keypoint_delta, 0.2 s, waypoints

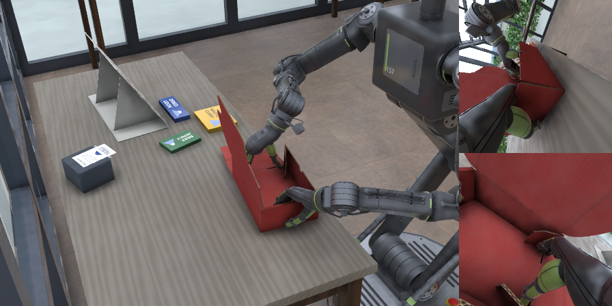R 34 940 1368, 1 100 0, -96 1 -29, 96, tips 17 -13 121, 22 106 124, 4 104 126, -13 105 122, -28 102 104. L 93 956 1151, -56 83 1, 28 20 -94, 5, tips 11 -35 123, 20 -55 123, 3 -56 126, -12 -60 121, -28 -61 109. Base. Camera 975, -4 54 84, 100 7 0

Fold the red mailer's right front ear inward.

R491500529501499499501500500t499499500i500501499r500500500l500501499 L502523500499499504501501495t505489497i500502499m501507497r500500500l500501500
